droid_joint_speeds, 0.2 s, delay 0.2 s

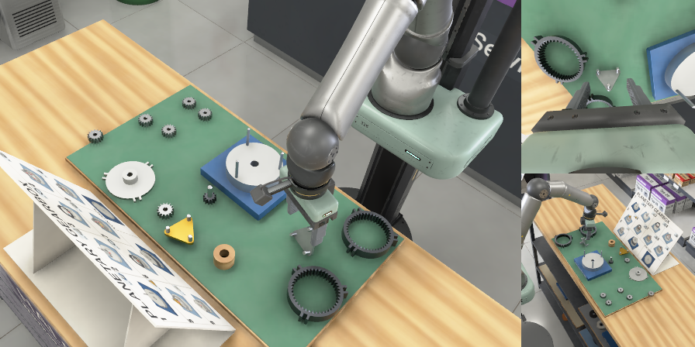R joints -12 30 -4 99 5 56 23, 535 94 93, -10 3 -99, -29 -96 0, 68. Torso joints 502. Camera 1027 360 866, -51 -40 -76, -68 73 8

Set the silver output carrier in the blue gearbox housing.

[0.06, 0.12, 0.02, -0.18, 0.05, 0.23, -0.05, 0.38, 0.000]
